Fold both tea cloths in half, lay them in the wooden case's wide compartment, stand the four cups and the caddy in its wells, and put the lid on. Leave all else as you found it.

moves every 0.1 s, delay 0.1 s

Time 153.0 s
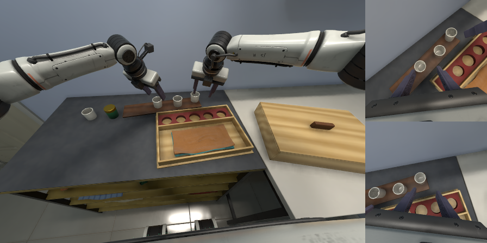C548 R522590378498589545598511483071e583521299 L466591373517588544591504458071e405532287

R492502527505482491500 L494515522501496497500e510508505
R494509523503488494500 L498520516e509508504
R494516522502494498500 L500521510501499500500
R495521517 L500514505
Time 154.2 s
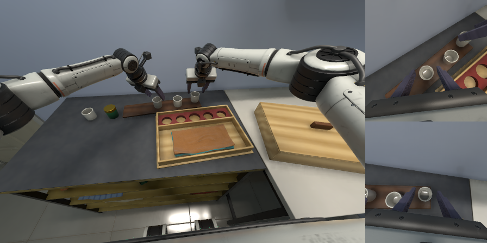C548 R517601395496587549600500508071e568531305 L464601383518587546593500464071e409539289

R498520504 L501521503
R498518504500500500475 L501519503500500500475
R498511502 L500511502
R500504500 L499504501
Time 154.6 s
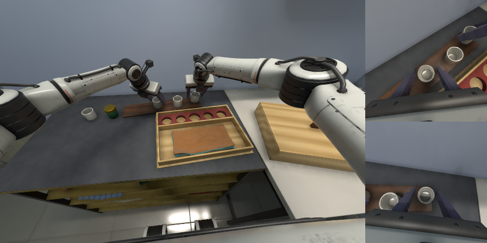C548 R516609397496587549600500508069e564536305 L464609384518587546593500464071e412543290

hold
hold
hold
R500501500500500500493
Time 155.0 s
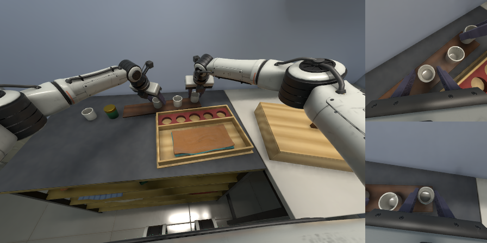C548 R516609396496587549600500508051e565536305 L464609384518587546593500464067e412544290

R500501500500500500504
hold
hold
R500490500 L501490500500500500493
R501478499 L502479499500500500504
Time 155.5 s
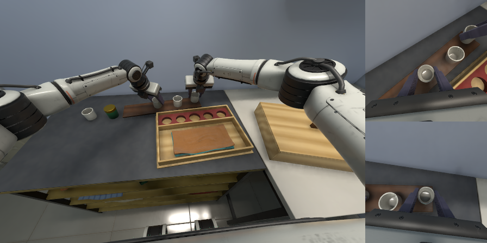C548 R516608396496587549600500508051e565535305 L464608384518587546593500464050e412543290

R507469494 L507471494
R515470486 L514470488e496482499
R526480476500501500500 L525480479500499500500e499483500
R536492466 L535491470
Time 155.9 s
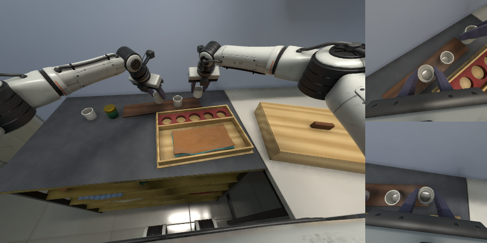C548 R521597392496587550600500508051e571529304 L469597380518587547593500464050e411538290

R540498461e554485479 L541498466500499500500
R541499460 L541498465
R539499462499501500500 L539499467
R536500466 L536500470499499500500
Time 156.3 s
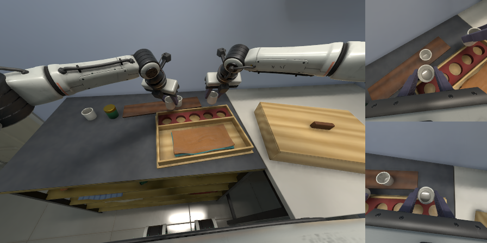C548 R539596375497587550600500507051e594523295 L486596365517587547594501466050e413534290

R527502474 L527502478
R518503483 L517503485
R508503492 L508502493
R502501498
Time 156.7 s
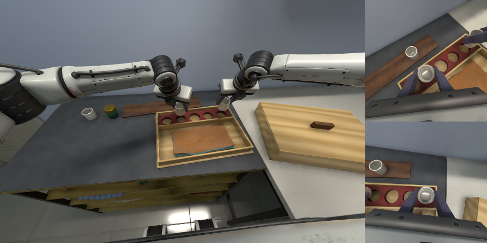C548 R549597365497587549600500506051e608523286 L497597356516587547594500466050e418534292

L500500500
hold
R500501500 L500501500
R501508500 L500509499e500500500
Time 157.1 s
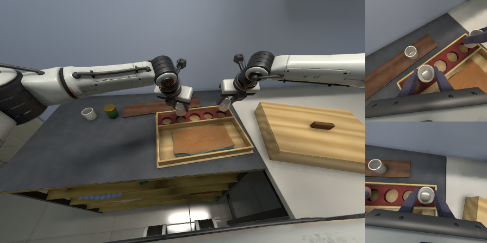C548 R549597365497587549600500506051e608523285 L497597356516587546594500466050e418534292

R501516499 L500517499
R501519499 L500519499
R500518500 L500518499
R500517500 L500516500
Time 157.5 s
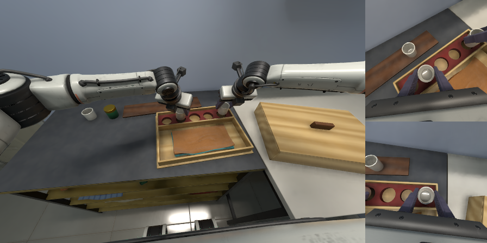C548 R550604365497587549600500506051e608526286 L497605356516587546594500466050e419536292

R500515500500500500510 L500515500500500500510
R500510499500500500507 L500509500501500500507
L500504500
L500500500
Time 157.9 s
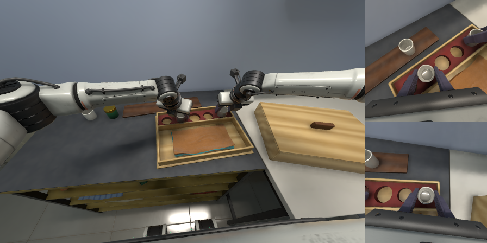C548 R549610365497587549600500506059e608528287 L497610356516587547594500466060e419540292

R501500500
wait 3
L500500500
hold
hold
R500488500 L500488500
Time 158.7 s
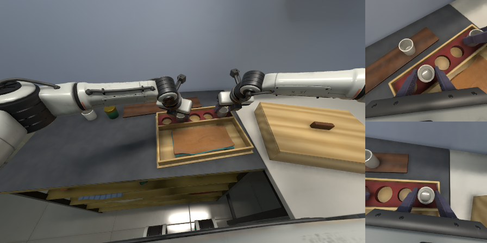C548 R550609365497587549600500506058e608528287 L497610356516587547594500466057e419540292

R499475500 L499474500
R496465501 L495465500
R490464503500500500503 L488464500499499500503e489479496
R475473508e481485512 L471474501499498500500e478483491
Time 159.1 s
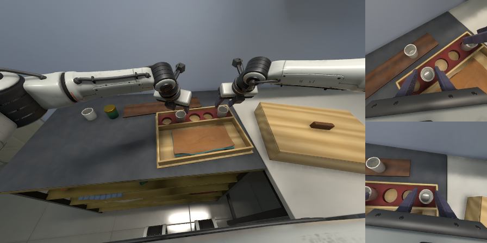C548 R548598365497587549600500506058e608525286 L495598356516587547594500467057e417536292

R460485512500500500506e467487521 L455487501500497500500e466493487
R448493515 L444497501500496500500e459498482
R443496517500500500503 L439499502500496500504e457502478
R442497517501499500500 L438500502500496500500e460502476
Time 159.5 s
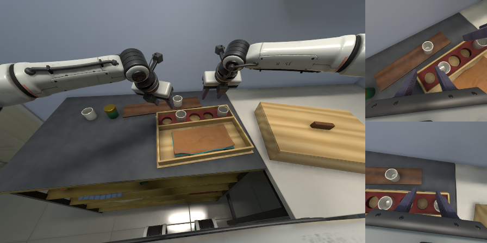C548 R526591372497587549600500506067e589519297 L471593357514587548596500472063e399531284

R442498517501499500504 L437501502500496500500e463501474
R443498517 L438500501499496500500e466503473
R446499517 L438499501499496500503e470503473
R455508515501499500500 L437500502500496500500e472501471
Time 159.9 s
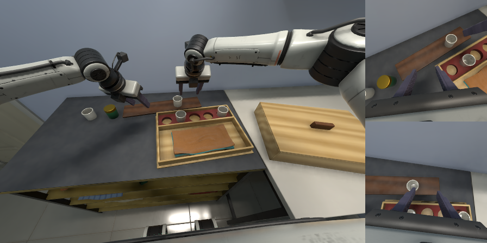C548 R504591378497587549600500507071e571521303 L447593358512587548597500477066e386532275

R467516514 L437501502500495501500
R482521512 L438500501500495501500
R494521508 L438499502500496500503
R500513504 L438500502500496500500
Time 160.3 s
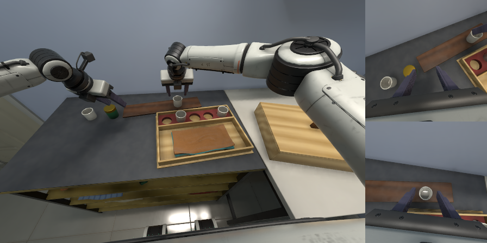C548 R491598384497587549600499507071e553527305 L419593358508587549599500483069e375533262

R501504502 L438500502500496500500e489499481
L438499501500495501500
L441500502500495501503
L452509503500497500500
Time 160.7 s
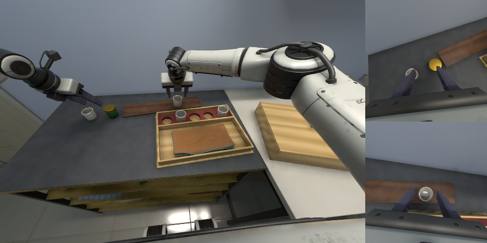C548 R491599384497587550600500508071e552529305 L391592359505587549599500490072e370534254

L465517505500498500500
L481521506
R500500500 L493522506500499501500
L498514503
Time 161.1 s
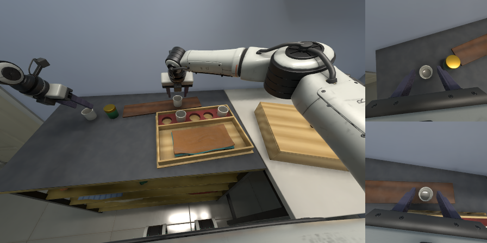C548 R492599384497587550600500508071e552529305 L378600361504587549600499492072e369537253

L500504501
hold
hold
R500509502 L500509502
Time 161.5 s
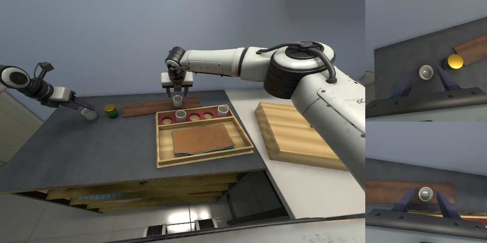C548 R491599384497587550600500508071e552529305 L378602362503587549600500493072e370538254

R500518504 L500518504
R499522504 L500522505
R499519503500500500475 L500519504500500500474
R500511502 L500511502
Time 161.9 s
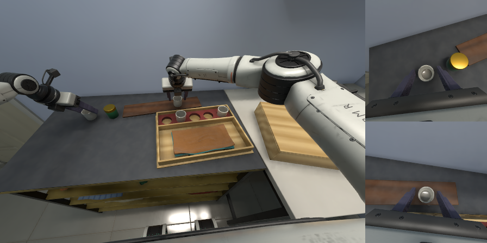C548 R491607386497587549600500508071e550533305 L378609364503587549600500493072e371541256

L500504501
R500500500
hold
hold
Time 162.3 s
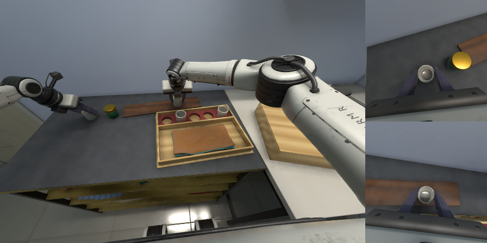C548 R491609386497587550600500508050e550534305 L378611364503587549600500493051e371542257

hold
R500500500500500500494 L500500500500500500493
L500500500500500500504
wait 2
R500489500 L500489500e499491498
R502477499 L501476500e498487497
R510470494 L503463500
R520472488500499500500 L508459498500500500500
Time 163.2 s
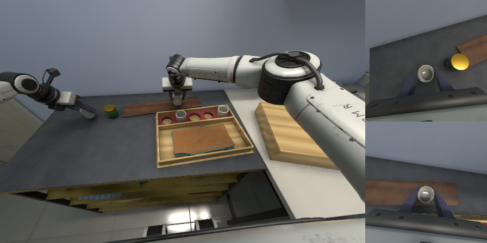C548 R492604386497587550600500508050e551532305 L378606364503587549600500493051e371539256

R532481481500498500500 L521466498
R543492474499497500500 L536480497
R549499471499497500500 L549491496
R551500470499497500500 L556497494
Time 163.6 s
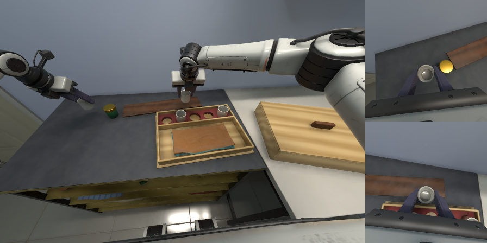C548 R508595376495586550599500511050e577522302 L390592363503587550600501493051e371534257

R548500471499497500500 L559500494500499500500e508495513
R543500474499498500500 L559500494e511494517
R532503480499498500500 L559500494e514496520
R521504487 L559501494e517496522
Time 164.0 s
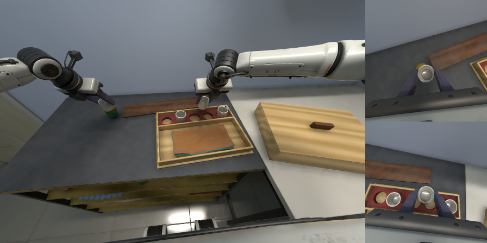C548 R526596365492587550599500515050e594521295 L413593360502587550600501494051e374533261

R510502494 L559499495500500499500e520496524
R503501498 L558499494e524497526
L559500494e528495527
L559500494500500499500
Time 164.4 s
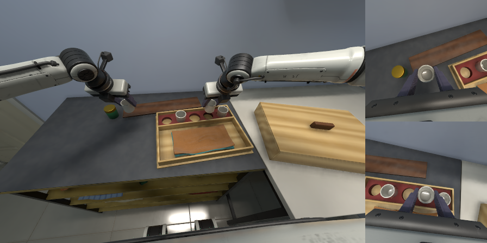C548 R531597362492587549599500516050e600522291 L442593357502587549600501495051e387531275

L558500494
L557499495
L551501495500499500500
L542503495e533497517
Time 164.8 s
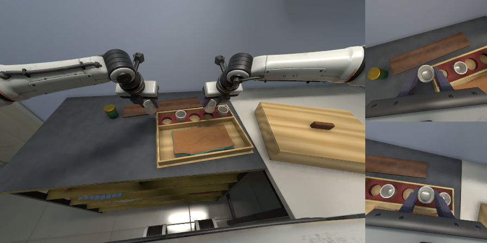C548 R531597362492587549599500516050e600522291 L468593355502587549600500495051e403531286

L527509497
L514513499
L506510499
hold
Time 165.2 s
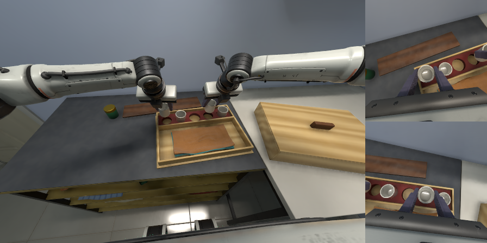C548 R531597362492587549599500516050e600522291 L479597354502587549600500496051e409532289

L500500499
hold
hold
hold
R501508499 L500508500
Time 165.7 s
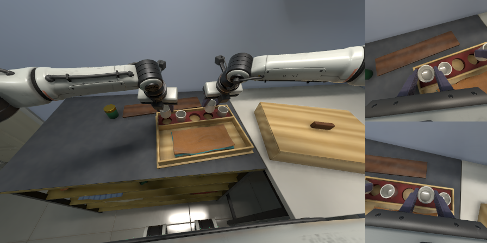C548 R531597362492587549599500516050e600522291 L479597353502587549600500496051e409532289

R501517499 L500517500
R501520500 L500520499
R500518500 L500518499
R500516499 L500517499
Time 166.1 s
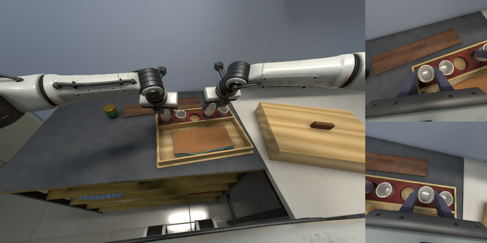C548 R532603362492587549599500516050e600524292 L478603353502587549600500496051e409535289

R500515499500500500510 L500515500500500500510
R500509500500500500508 L500509500500500500507
R500504500 L500503500
hold
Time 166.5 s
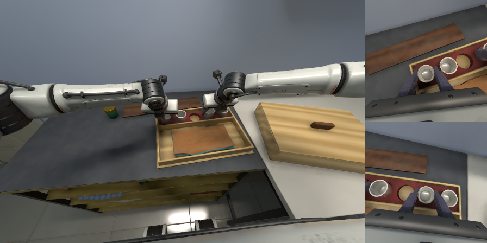C548 R532609362492587549599500516058e599528293 L479610353502587550600500496060e410539289

hold
hold
hold
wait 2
R500487500 L500488500
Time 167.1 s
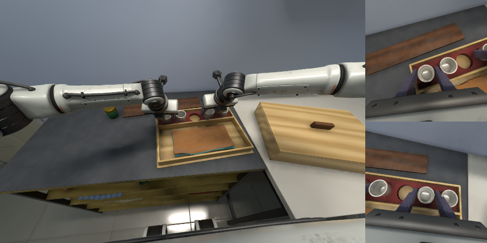C548 R532609362492587549599500516058e599528293 L479610353502587549600500496058e410539289

R501474500e502485496 L500475500e499484500
R504465498 L496465501
R508464497500501500500 L489463502500500500503
R511474497499504501500 L474473503
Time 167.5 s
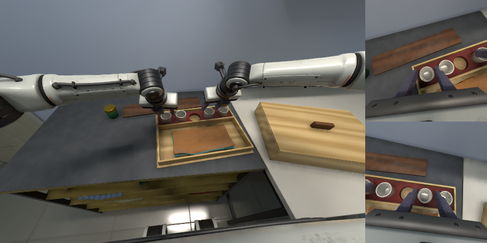C548 R532599361492587549599500516058e601522291 L478600354502587550600500496058e409533289

R515487496498509502497 L459486505500500500506
R524496493496516503500 L447494507e464498479
R535497491495521504500 L442497507500501500503e464498476
R545497488494524506500 L440498507e465499473
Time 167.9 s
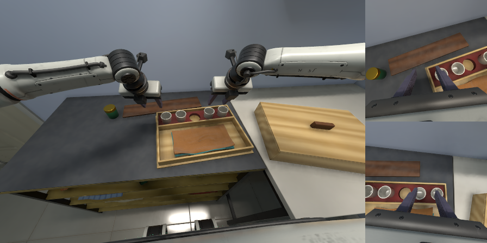C548 R540592359496588547600504501055e605520287 L461592356502587550600500496064e396530282

R551498485494527506500 L440499507
R553498484493528506500 L440498508500501500500
R552497485493528506497e521502478 L440497508500501500506
R552498485493528506500e519501478 L440498507
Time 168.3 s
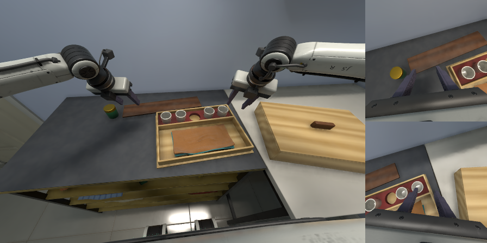C548 R561590353505592538592511461055e615521278 L434591359504587550600500494067e381531270

R552498484493528506500 L444500507500500501500
R552497484493528506500 L455508508
R552497484493528506497 L467516509
R551498484493527506500 L481521508500500500500
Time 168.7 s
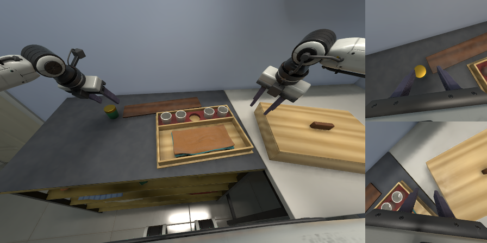C548 R585590346509596525565514425052e623524268 L410592363504587549600500493073e375533262

R551497485494527506500 L493521506
R551496485494528505500 L499513503
R549497484493528505500 L500504501
R543498486493527506500
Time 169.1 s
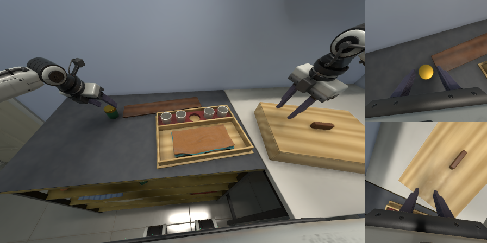C548 R608588338507599512527510404049e628527259 L405600365504587549600500493073e375537262

R536499488494525506497
R529499491495520504500
R525500492497514502500e501497497
R530502492499507500500
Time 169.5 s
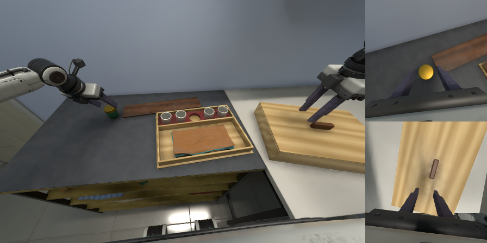C548 R624588333500600501489501401047e629528257 L405600365504587549600500493073e375537262

R537504490
R535506491
R526505493
R514503497
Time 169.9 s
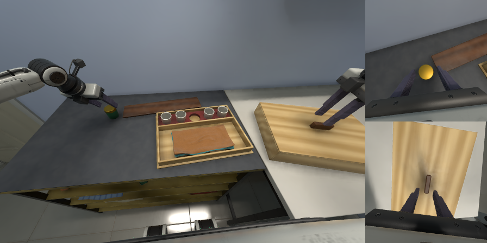C548 R638590329500600500483500402046e631529254 L405600365504587549600500493073e375537262

hold
hold
hold
hold
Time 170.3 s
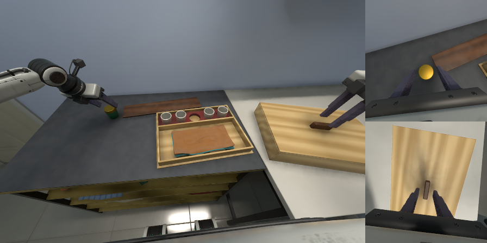C548 R642590328500600500483500401046e631530253 L405601365504587549600500493073e375537262

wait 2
R499499501
hold
R500500500
hold
L500502501
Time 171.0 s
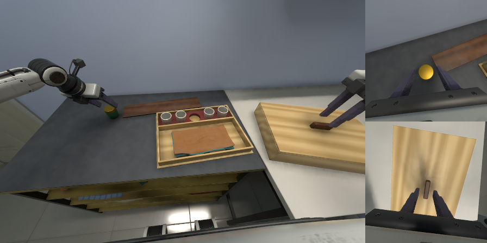C548 R642590328500600500483500401046e631529254 L405601365504587549600500493073e375537262

L500510502
L500518504
L500520505
L500519504500500500476
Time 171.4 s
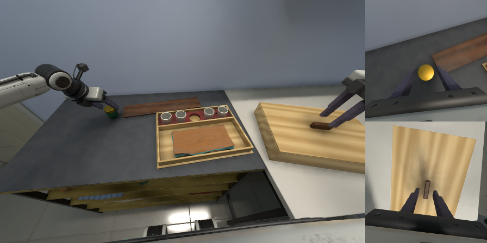C548 R642590328500600500483500401046e631530254 L405606367504587549600500493073e376539263

L500511502
L499504500
hold
L500500500
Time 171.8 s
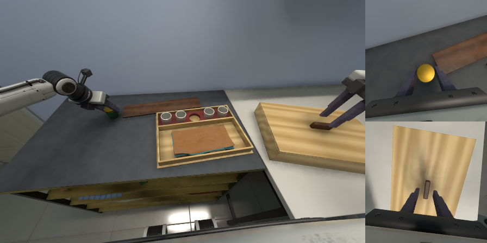C548 R642590328500600500483500401046e631530254 L405610367503587549600500493054e377541265

hold
hold
L500500500500500500494
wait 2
L500488500
L501474500e498487499
L504463500e500484501
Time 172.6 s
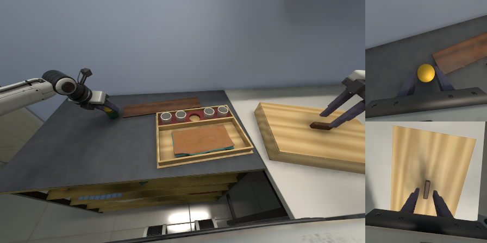C548 R642590328500600500483500401046e631530253 L405608367503587549600500493053e376540264

L510461499e501485501
L526471498e506486507
L542485497
L554494497
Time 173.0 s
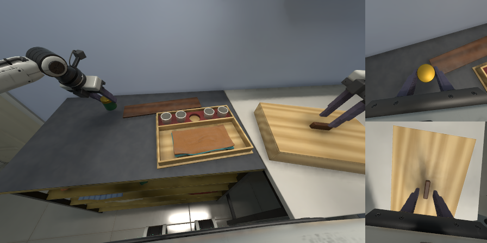C548 R642590328500600500483500401046e631530254 L414592367503587549600500493053e379532267

L560497497
L562500496e524496524
L562501495e528494525
L562501495500499500500e533495526
